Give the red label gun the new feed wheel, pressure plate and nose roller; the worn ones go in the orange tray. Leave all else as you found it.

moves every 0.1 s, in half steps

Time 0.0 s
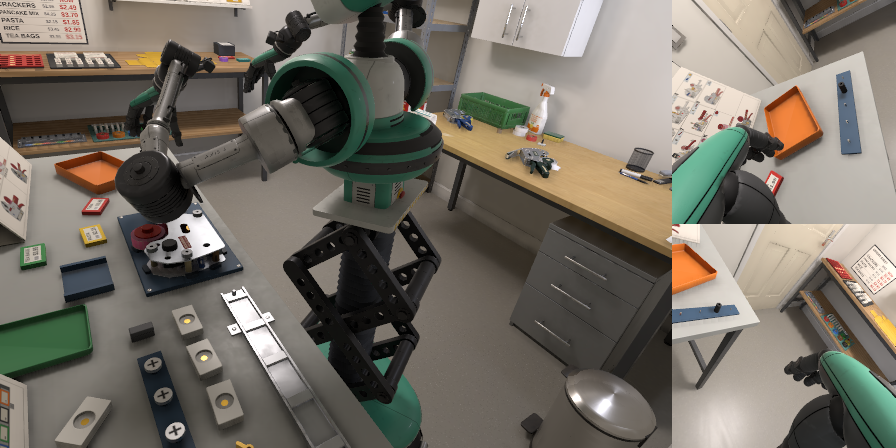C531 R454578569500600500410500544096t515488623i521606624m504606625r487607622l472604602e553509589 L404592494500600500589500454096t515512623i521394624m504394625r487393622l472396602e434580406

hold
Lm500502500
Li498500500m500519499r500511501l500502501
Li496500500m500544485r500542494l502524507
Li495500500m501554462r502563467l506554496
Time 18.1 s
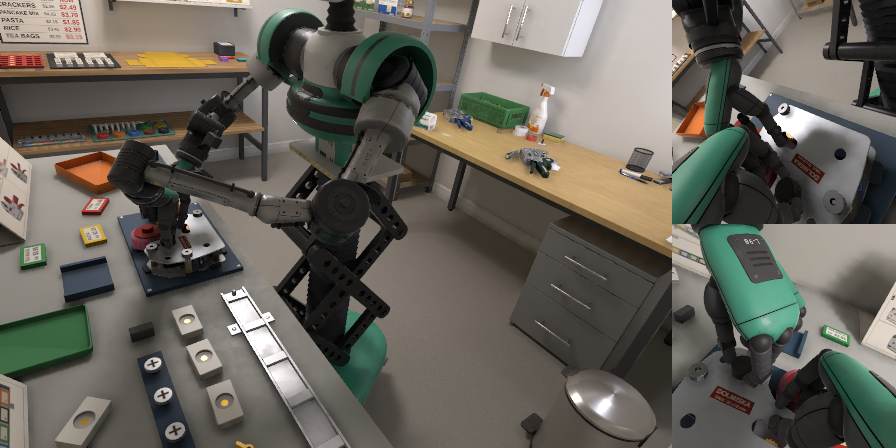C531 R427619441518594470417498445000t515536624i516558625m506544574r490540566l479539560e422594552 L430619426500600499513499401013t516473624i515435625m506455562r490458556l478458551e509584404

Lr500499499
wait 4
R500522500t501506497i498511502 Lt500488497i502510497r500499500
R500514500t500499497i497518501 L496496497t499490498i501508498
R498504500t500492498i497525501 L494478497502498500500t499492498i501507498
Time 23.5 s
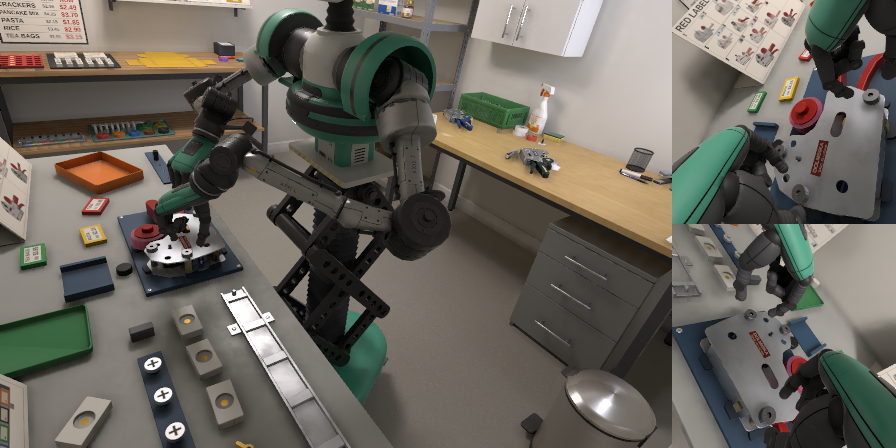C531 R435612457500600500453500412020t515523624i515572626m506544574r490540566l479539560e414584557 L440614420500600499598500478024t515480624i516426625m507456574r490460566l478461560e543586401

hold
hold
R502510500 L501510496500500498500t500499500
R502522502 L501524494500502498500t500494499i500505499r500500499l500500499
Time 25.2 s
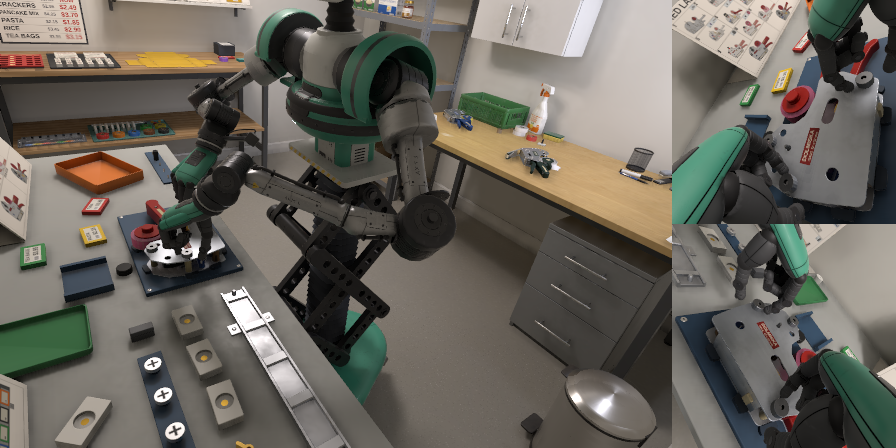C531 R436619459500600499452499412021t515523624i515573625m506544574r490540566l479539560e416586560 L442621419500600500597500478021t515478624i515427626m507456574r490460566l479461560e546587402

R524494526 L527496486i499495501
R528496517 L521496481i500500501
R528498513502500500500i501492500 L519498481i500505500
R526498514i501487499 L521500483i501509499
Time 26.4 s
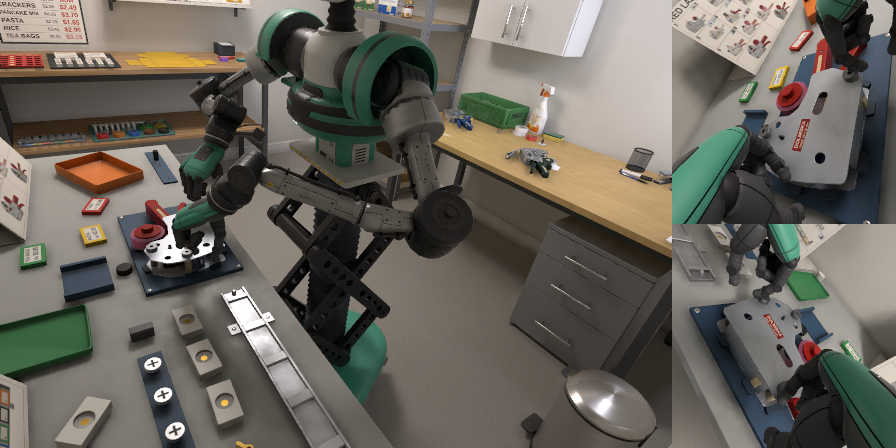C531 R438618464500600501453501412015t515523624i517561623m506544574r490540566l479539560e416584564 L447620419500600500598500478015t515478624i516440623m507456574r490460566l479461560e552584401

R472502487i498513503 L477502519i499488503
R476502484i497517503 L476502508i499484503
R485500481i497521503 L483502495i499488501
R499500482i497524504 L492502489i499497500
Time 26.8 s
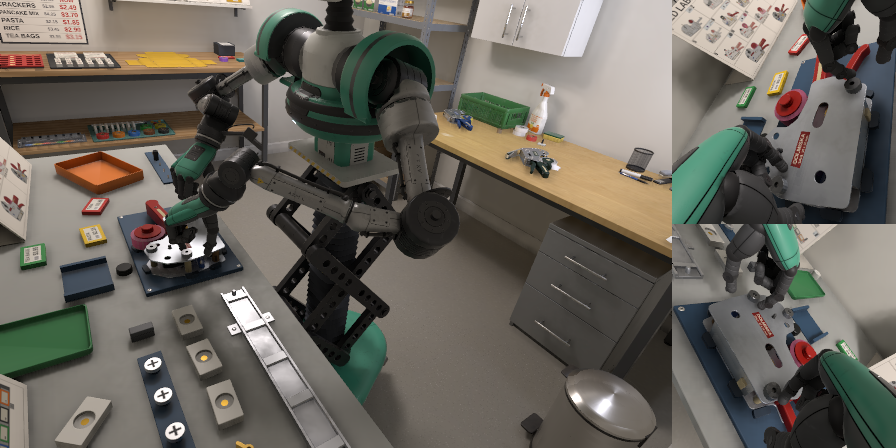C531 R434618462500600500452500412020t515523624i514571625m506544574r490540566l479539560e415584563 L443621421501600500597499478022t515478624i515424626m507456574r490460566l479461560e548587402

R516502486i498521502 L501500482i500503500
R525500496i500503500 L507498479i500505500
R528498504i501492499 L511498480
R527500508i501490499 L514498476i500506499
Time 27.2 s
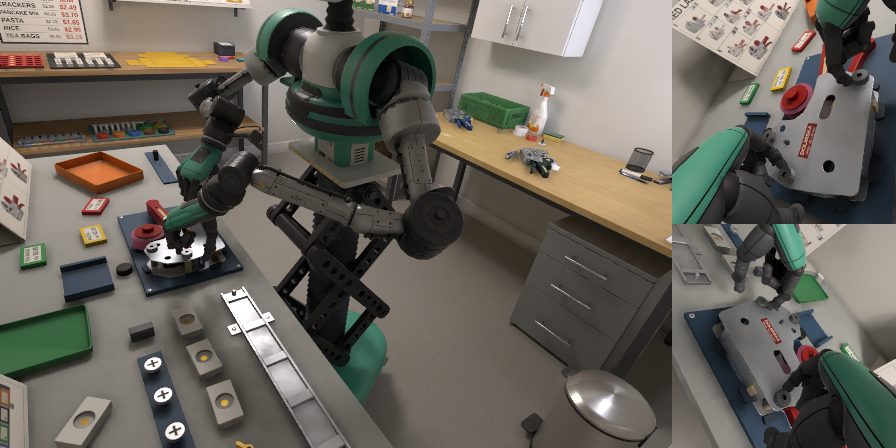C531 R438618461500600500452500412026t515523624i513583626m506544574r490540566l479539560e416585561 L444620418500600500597500477025t515478624i515420626m507456574r490460566l479461560e549586401

R527502510i501488499 L518500476i500510499
R526500512i502483499 L523500479i500513498
R522500518i503480499 L524500492i501515498
R511500520i502477498 L518500503i502512498
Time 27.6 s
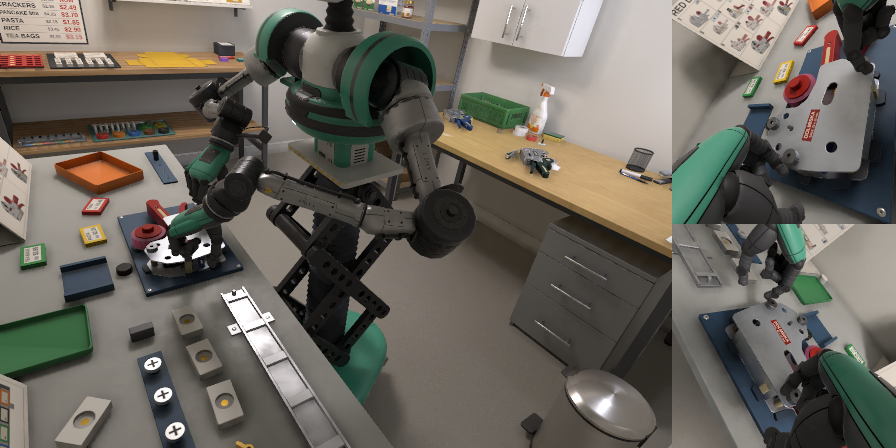C531 R442618463500600500453500412020t515523624i516570625m506544574r490540566l479539560e417586561 L448621414500600500597500478018t515478624i515433624m507456574r490460566l479461560e553583400

R493500517i501484497 L508498511i500502500
R485500508i499501500 L499498516i500496501
R478500499i499507501 L493500519
R475500494i499508502 L488502522i500494501
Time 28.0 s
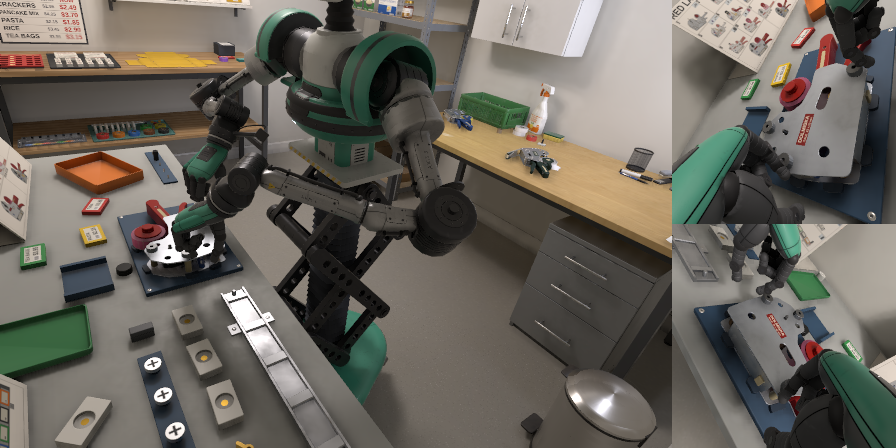C531 R440618464500600500453500412016t515523624i516564624m506544574r490540566l479539560e416585563 L448620417500600499598500478016t515478624i516437624m507456574r490460566l479461560e553583401

R473498494i499507501 L486502526i499491502
R469500491i498510502 L480502527i499488502
R470502487i498514502 L477502519i499485502
R474502484i497517503 L474502510i499483502
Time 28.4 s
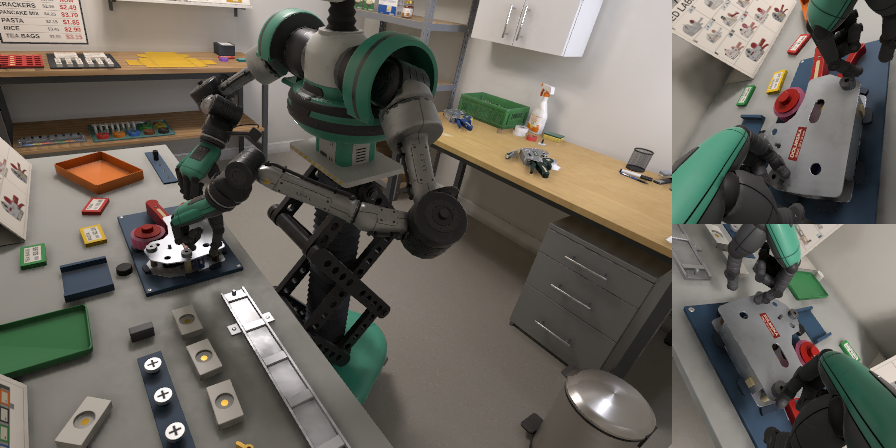C531 R436618464500600501453501412013t515523624i517557622m506544574r490540566l479539560e416584564 L445620422500600500597500478019t515478624i516430625m507456574r490460566l479461560e550586402

R484502483i497522504 L481502495i498485502
R499502482i497525504 L490502488i499498500
R516502486i498520501e498502486 L503502482i500505500
R525498496i500501500 L507498481i501507499
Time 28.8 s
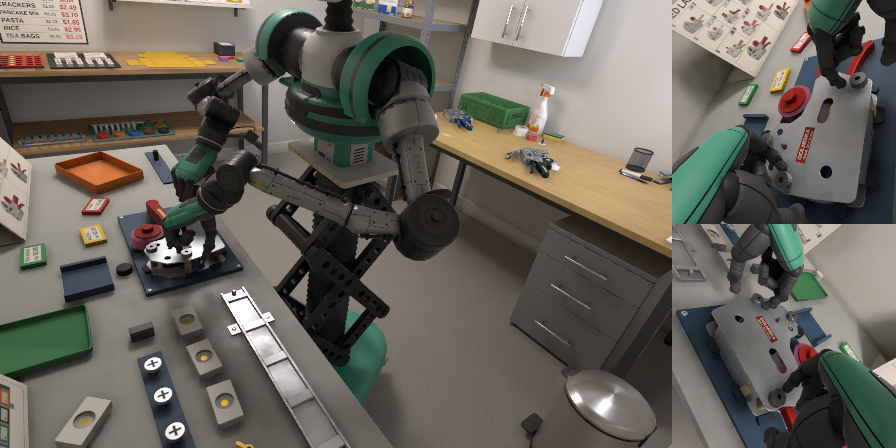C531 R436618460500600501452501412026t515523624i514583626m506544574r490540566l479539560e415585562 L443621419500600500597500478023t515478624i515424626m507456574r490460566l479461560e548586402

R528498504i501491499 L511498480
R527500510i501489499 L514498476i500507499
R524500512i501488499 L518500476i500510499
R526500514i502484499 L523500481i500513499
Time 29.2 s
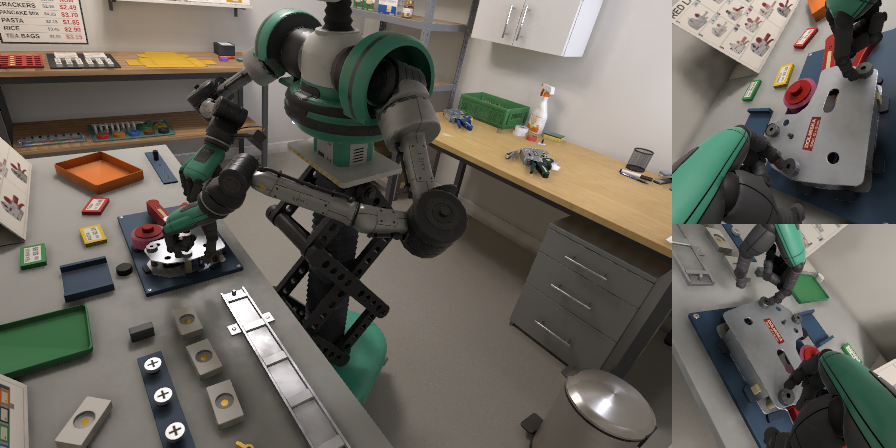C531 R439618461500600500452500412027t515522624i513586625m506544574r490540566l479539560e416586561 L445621415500600500597500478025t515478624i514420626m507456574r490460566l479461560e550584401

R524500516i503480499 L524500492i501515499
R513500520i503477498 L520498503i502512499
R495500517i501484498 L508498511i501503500
R483500507i499501500 L498498516i500496500
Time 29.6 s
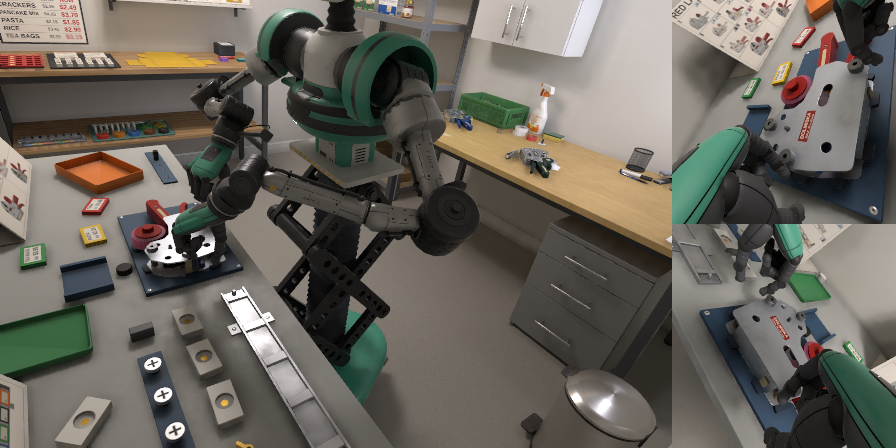C531 R442618465500600500452500412016t515523624i516563624m506544574r490540566l479539560e416586562 L448620415500600500597500478018t515478624i516434625m507456574r490460566l479461560e554582400

R476500498i499507501 L491502519
R475500494 L488502522i499493501
R473498494i499506501 L486502526i499490502
R469500491i498510502 L482502527i499487503
